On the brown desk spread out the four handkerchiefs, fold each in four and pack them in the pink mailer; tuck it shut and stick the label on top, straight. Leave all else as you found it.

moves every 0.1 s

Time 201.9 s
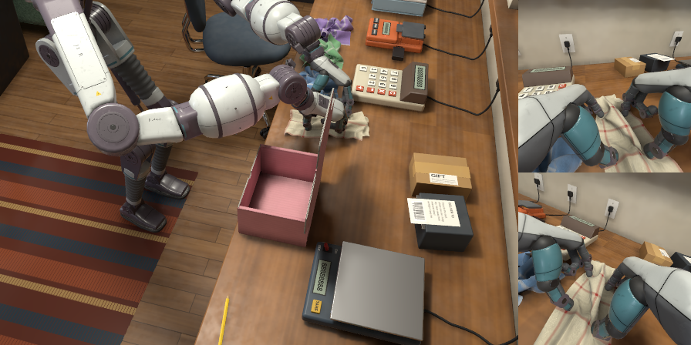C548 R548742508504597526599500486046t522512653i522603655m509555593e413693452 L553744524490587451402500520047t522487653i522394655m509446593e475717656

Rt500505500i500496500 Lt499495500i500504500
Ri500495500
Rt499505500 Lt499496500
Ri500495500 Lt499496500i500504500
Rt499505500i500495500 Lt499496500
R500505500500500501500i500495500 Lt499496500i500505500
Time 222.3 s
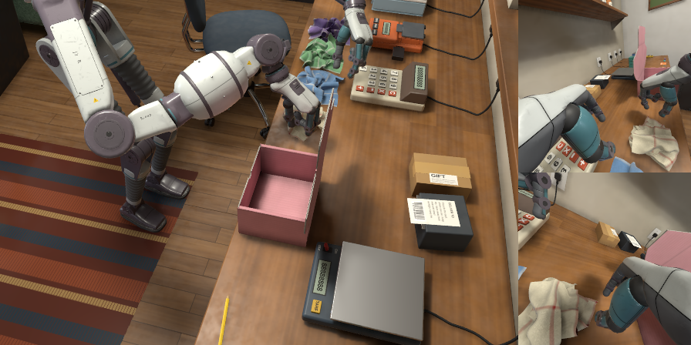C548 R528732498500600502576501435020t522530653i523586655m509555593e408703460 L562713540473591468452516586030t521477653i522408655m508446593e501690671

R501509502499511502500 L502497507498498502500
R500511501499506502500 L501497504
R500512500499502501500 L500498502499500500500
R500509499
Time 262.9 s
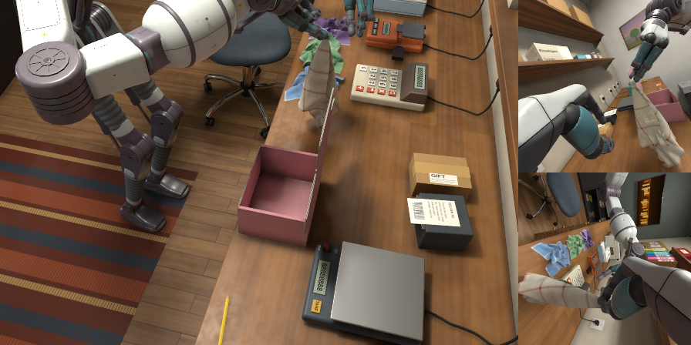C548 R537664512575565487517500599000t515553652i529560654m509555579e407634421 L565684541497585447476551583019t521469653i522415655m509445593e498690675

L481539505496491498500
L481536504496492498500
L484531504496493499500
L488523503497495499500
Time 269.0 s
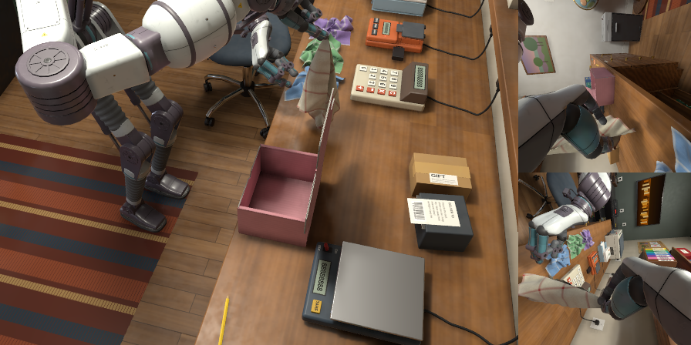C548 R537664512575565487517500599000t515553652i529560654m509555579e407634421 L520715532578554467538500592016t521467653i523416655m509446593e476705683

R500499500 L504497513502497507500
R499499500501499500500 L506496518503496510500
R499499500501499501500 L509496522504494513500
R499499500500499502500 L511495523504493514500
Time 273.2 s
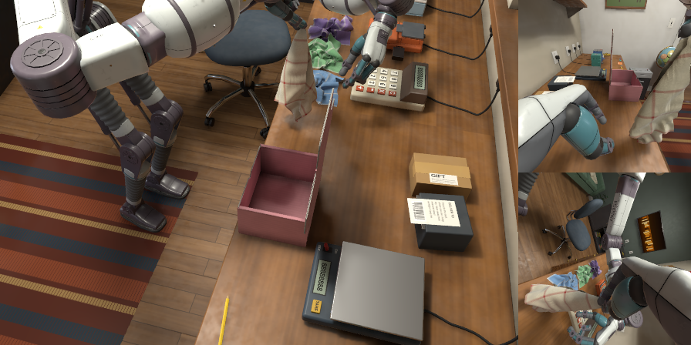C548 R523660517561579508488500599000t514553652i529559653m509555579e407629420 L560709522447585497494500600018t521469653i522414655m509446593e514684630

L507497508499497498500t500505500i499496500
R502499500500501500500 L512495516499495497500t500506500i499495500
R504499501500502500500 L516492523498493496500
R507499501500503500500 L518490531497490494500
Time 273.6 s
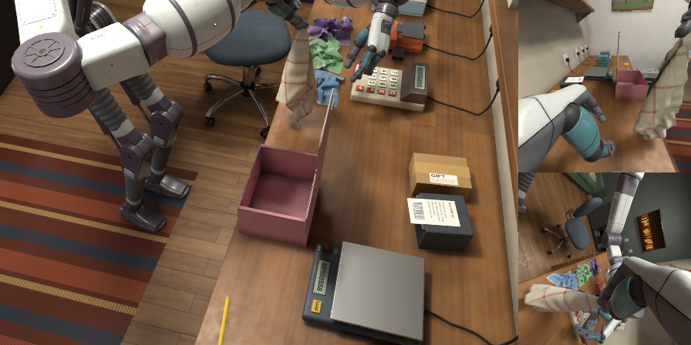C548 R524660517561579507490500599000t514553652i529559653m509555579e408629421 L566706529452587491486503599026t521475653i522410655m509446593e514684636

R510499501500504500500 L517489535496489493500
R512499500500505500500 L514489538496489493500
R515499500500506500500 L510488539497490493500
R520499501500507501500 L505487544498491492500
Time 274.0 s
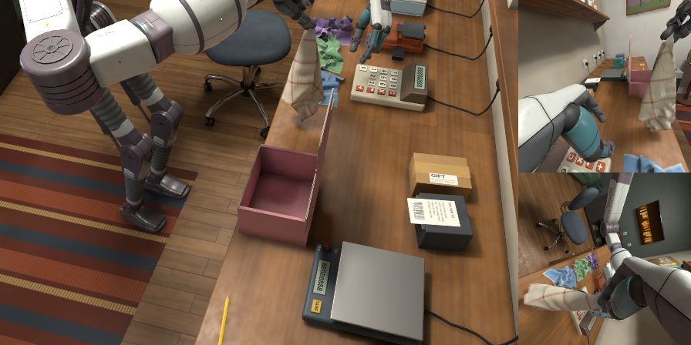C548 R530660517561579502497499600000t514553652i529559654m509555579e411629422 L572701545464591480472510595027t521475653i522409655m509446593e510686654

R526499503499509502500e522491508 L502486548499491492500
R532500504499510502500e526490510 L500486548499491492500
R536500505500510501500e529493513 L499487544499492492500
R538500504500510501500e529495514 L498492532500493493500
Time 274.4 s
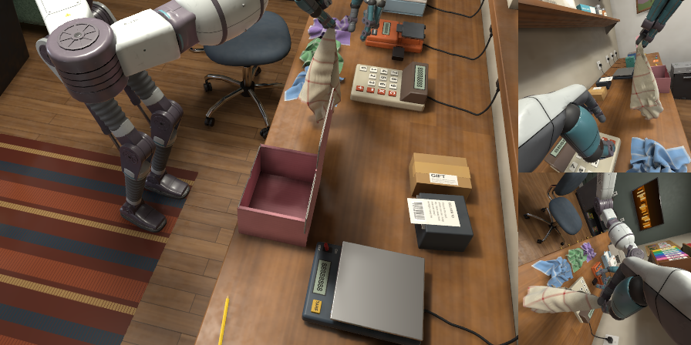C548 R543660518559581493511500599000t514553652i529559654m509555579e422626426 L573696564479594475461516591027t521475653i522409655m509446593e502686675

R538500504500511501500e529495515 L498495518500494494500
R539502503500511500500e529495517 L499498507e493497514
R539504503500510500500e529497518 L500500503500499499500
R537504504500509500500e526498517
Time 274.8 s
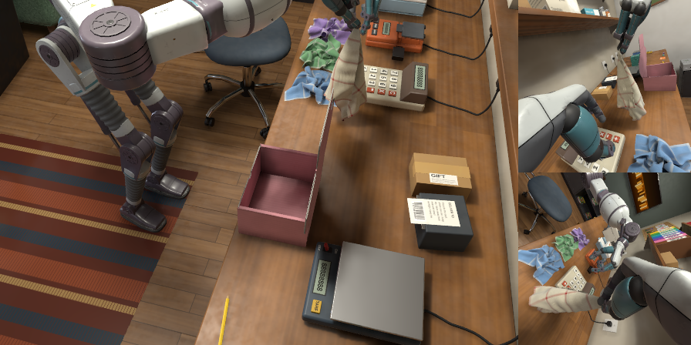C548 R560660519556582485526500597000t514553652i529559654m509555579e434624433 L573695567484595474458518589027t521475653i522409655m509446593e498685682

R532506504500508500500e523500516
R524504503500506500500
R514502501500504499500 L500499500
R506501500
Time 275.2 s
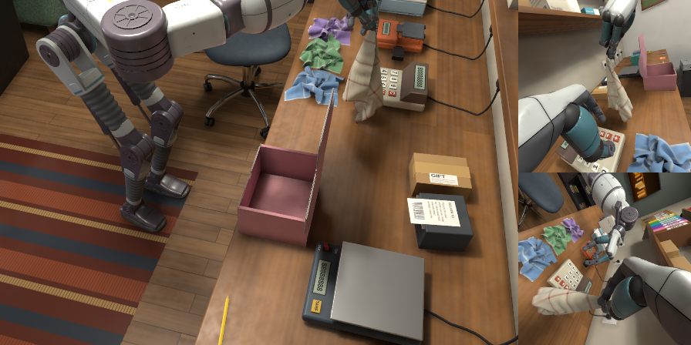C548 R568662520554582481533500594000t514553652i529559654m509555579e442624438 L573695567484595474458518589027t521475653i522409655m509446593e498685682

hold
hold
hold
hold
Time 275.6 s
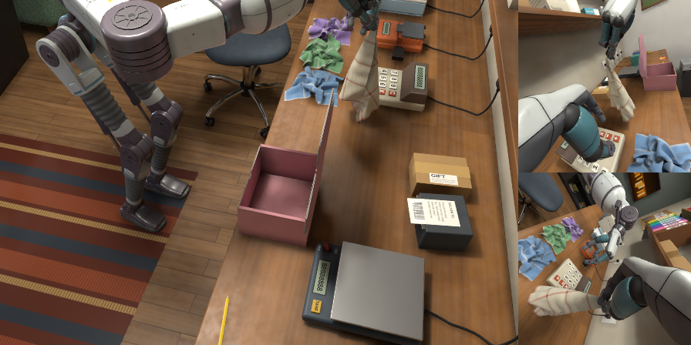C548 R569662520554582481533500594000t514553652i529559654m509555579e442624438 L573695567484595474458518589027t521475653i522409655m509446593e498685682

hold
hold
R498503499500501500500
R495507498
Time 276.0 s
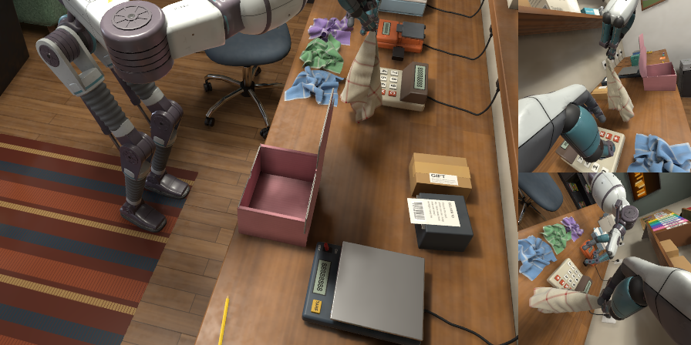C548 R568663520554582481534500594000t514553652i529559654m509555579e442624438 L573695567484595474458518589027t521475653i522409655m509446593e498685682

R491514496500503500500 L501500500
R487519494500504500500 L501500499
R483525493500505501500 L501501498
R481527491500506501500e484510490
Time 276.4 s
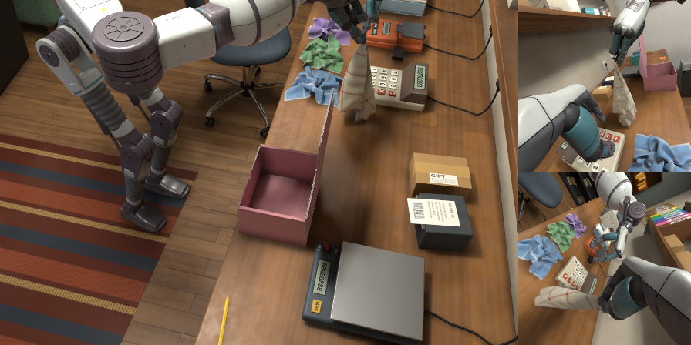C548 R562672517552582477540500592000t514553652i529559654m509555579e438628435 L573695567484595474458518589027t521475653i522409655m509446593e499685682

R480529490500506500500e483511490 L500502498
R479529491500505500500 L499502497
R478529491500505500500 L499504495
R478528491500505500500 L499503494
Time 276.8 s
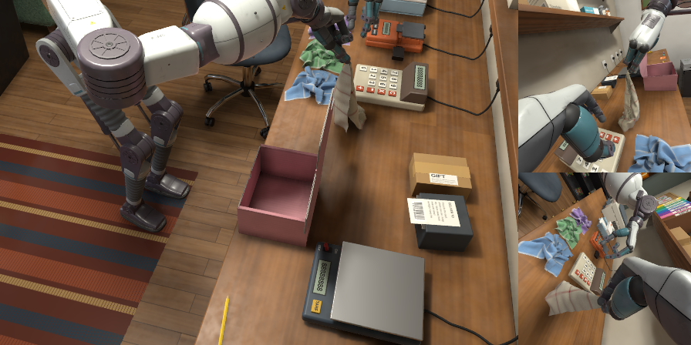C548 R553684513551582473547500588000t514553652i529559654m509555579e430634431 L573697566484595474458518589027t521475653i522409655m509446593e499686681

R478528491500505500500 L498505492
R479528490499506500500 L498505492
R478528490499506500500 L498506492
R478527490500505500500 L498506492
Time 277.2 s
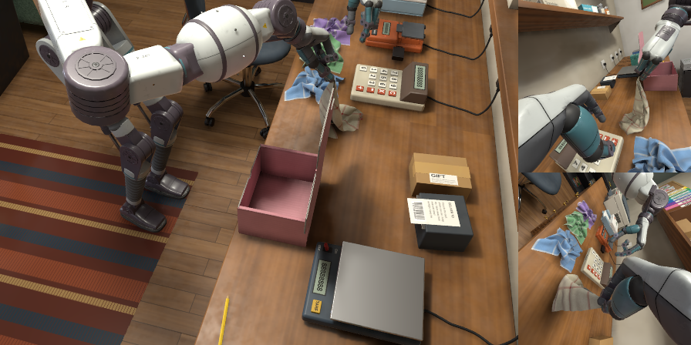C548 R544696508548582468554500584000t514553652i529559654m509555579e421641428 L572699562484595474458518589027t521475653i522409655m509446593e499687679

R478527490500505500500e479513494 L497506490
R477527489500505500500e478513494 L496506489
R477526489500504500500 L496507488
R476528488500504501500 L495510488
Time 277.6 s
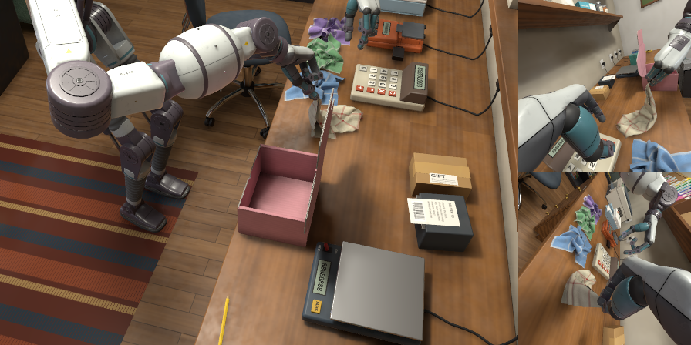C548 R534707504546582466560500580000t514553652i529559654m509555579e412648426 L570702557484595474458518589027t521475653i522409655m509446593e499689676

R477525488500505500500 L496508487
R476525488500505500500 L495509486
R476525488500504500500 L494510486
R476524488500504500500 L494511486
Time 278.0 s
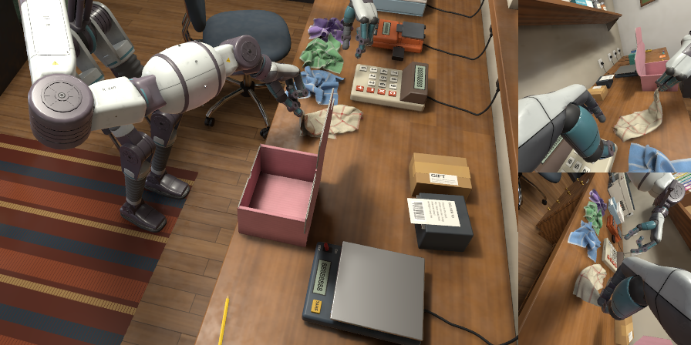C548 R524718499544582463565500576000t514553652i529559654m509555579e401654424 L568706552484595474458518589027t521475653i522409655m509446593e498691673

R475524488500505500500 L494512485
R475523488499504500500 L493513484
R477521488499504500500 L493512485
R480518490500503500500e481504498 L493511488
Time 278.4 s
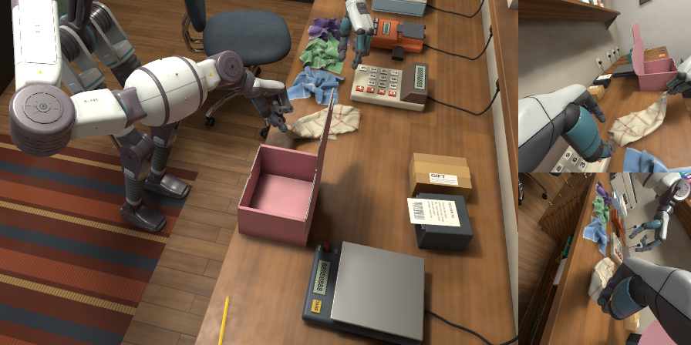C548 R514727494541582460569500572000t514553652i529559654m509555579e390659423 L565711545484595474458518589027t521475653i522409655m509446593e497694669

R486512493500502500500e487501498 L496508492
R491508496500502500500 L497505494
hold
hold
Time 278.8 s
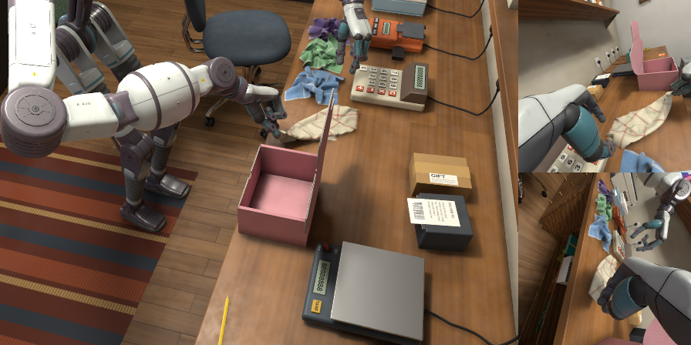C548 R511730492541582459571500571000t514553652i529559654m509555579e386659423 L564713543484595474458518589027t521475653i522409655m509446593e497696668

hold
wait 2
L501502495501500500500t500497500i500503500
L502504488502501499500t500498500
L503508477504503498500t501493500i501507499m500500499
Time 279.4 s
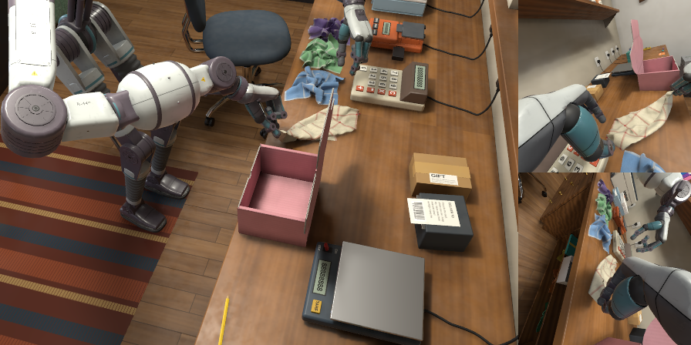C548 R511730492540582459571500571000t514553652i529559654m509555579e386659423 L564713541484596475459517589024t521473653i522411655m509446593e498696666

L503513467506504497500t500499500i500502499m499500500
L503519459507504496500t500499500i500503500
L503523457508505495500i500499500m500500501
L502526458509506494500t500499500
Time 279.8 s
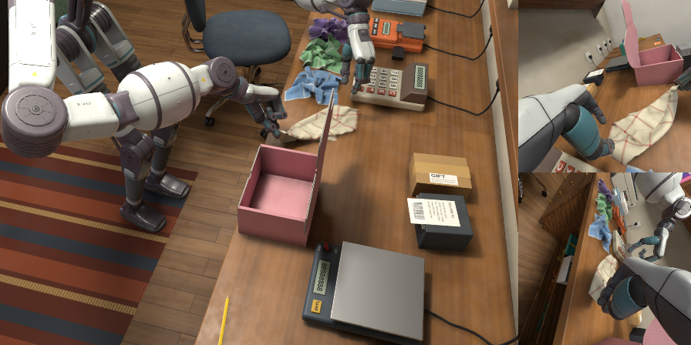C548 R511730492540582459571500571000t514553652i529559654m509555579e386659423 L566721526488598485465510593020t522471653i523415655m508446593e503696650

L501527461508506493500i500499500
L499529467507506493500
L498527473506505493500
L498521482505504495500
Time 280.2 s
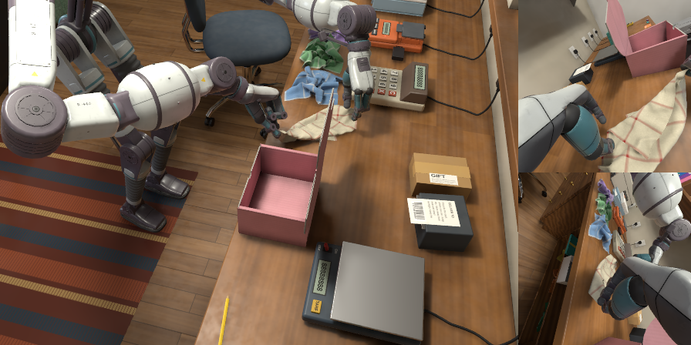C548 R511730492540582459571500571000t514553652i529559654m509555579e386659423 L566733512496600497474502597020t522470653i523413655m509446593e505695635

L499513489503503496500
hold
L499502499
hold
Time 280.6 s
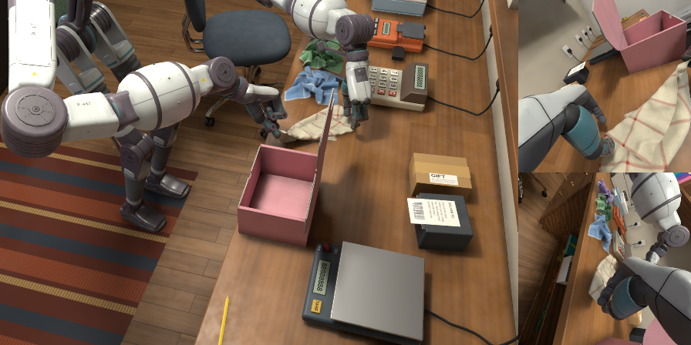C548 R511730492540582459571500571000t514553652i529559654m509555579e386659423 L565736509500600500477500597020t522470653i523413655m509446593e506696632

hold
L499502503t500502500i500498500
L497505506t500505500i499495500
L497509506
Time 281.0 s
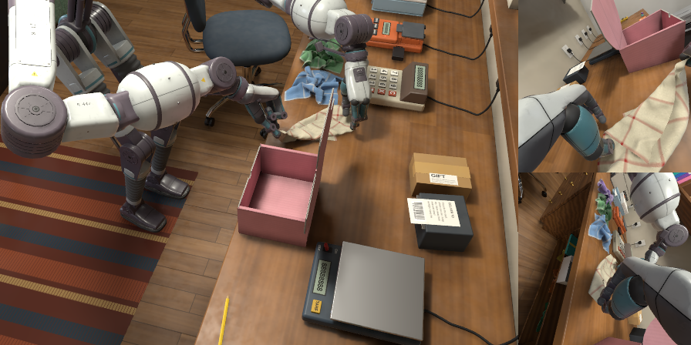C548 R511730492540582459571500571000t514553652i529559654m509555579e386659423 L565737510500600500477500597023t521472653i522411655m509446593e505696634

L498511504
L499512502
L500510501
L500506500
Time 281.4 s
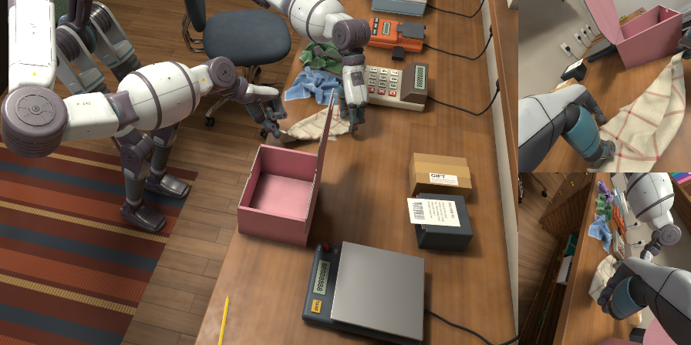C548 R511730492540582459571500571000t514553652i529559654m509555579e386659423 L564742512500600500477500597027t521475653i522409655m509446593e503698634

hold
hold
hold
Lt500501500
L500502500
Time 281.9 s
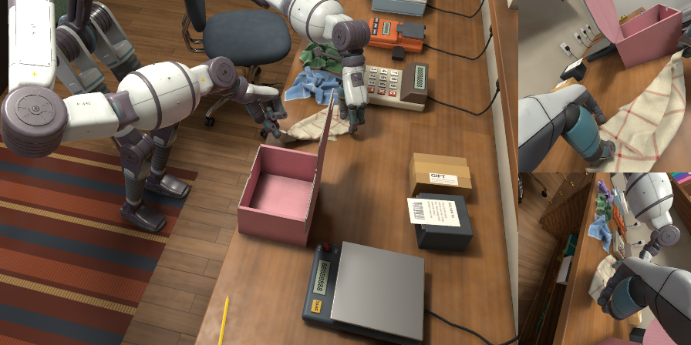C548 R511730492540582459571500571000t514553652i529559654m509555579e386659423 L564742512500600499477500597028t521475653i522409655m509446593e503698634

hold
L500503500
L500502500
L500503500
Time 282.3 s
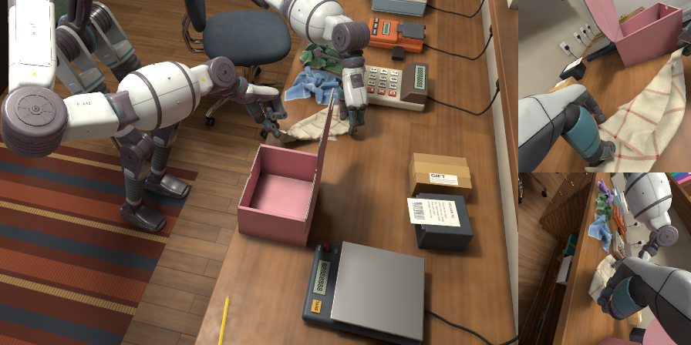C548 R511730492540582459571500571000t514553652i529559654m509555579e386659423 L564743512500600499477501597028t521476653i522409655m509446593e503698634

L500502500
L500503500
hold
Li500499500
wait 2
Lt500497500i500503500
Lt500495500i500504500
hold
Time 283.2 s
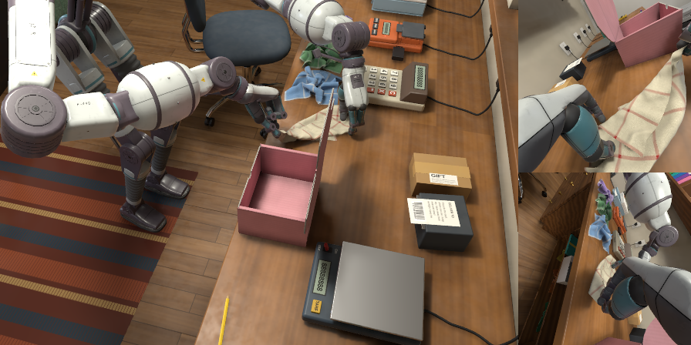C548 R511730492540582459571500571000t514553652i529559654m509555579e386659423 L564743511500600499477501597026t521474653i522409655m509446593e503698634

Lt500496500i501505500
L500502501t500496500i501505500
Lt500496500i501505500
L500503500t500496500i500505500
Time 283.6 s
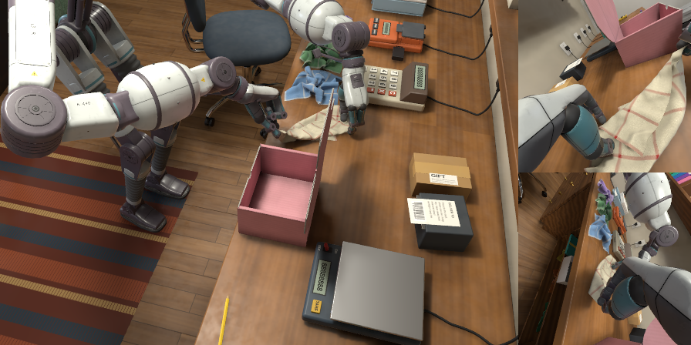C548 R511730492540582459571500571000t514553652i529559654m509555579e386659423 L564743512500600499477501597020t521470653i523413655m509446593e503698634

Lt500496500i500505500
Lt500496500i501506500
L500503501t500496500i501507500
Lt500496500i501507500
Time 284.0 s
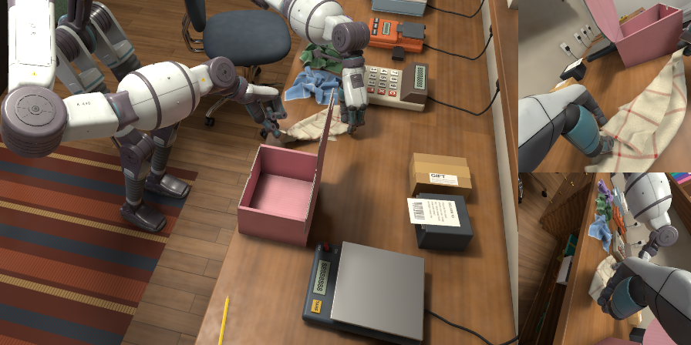C548 R511730492540582459571500571000t514553652i529559654m509555579e386659423 L564743511500600499477501597014t522465653i523417655m509446593e503698634

Lt500496500i501508499
Lt500496500i501509499
L500503501t500496500
L500502501t500496500i501506500
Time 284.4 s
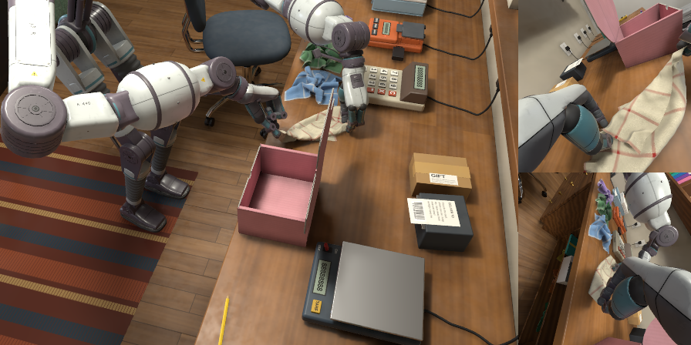C548 R511730492540582459571500571000t514553652i529559654m509555579e386659423 L564743511500600499477501597005t522461653i524424655m509446593e503698634

Lt500496500i501506500
L500503501t500495500i501506500
Lt500495500i501507500
Lt500495500i501508499
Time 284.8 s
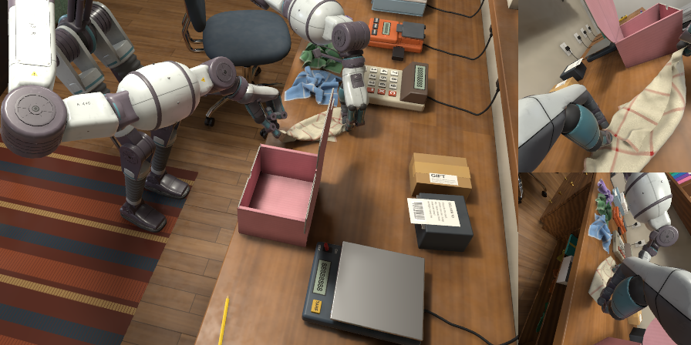C548 R511730492540582459571500571000t514553652i529559654m509555579e386659423 L564743511500600499477501597000t522455653i524428656m509446593e503698634

L500503501t499495500i501509498
Lt499495500i501508498
Lt500494499
Lt500494498i501507498m500500499
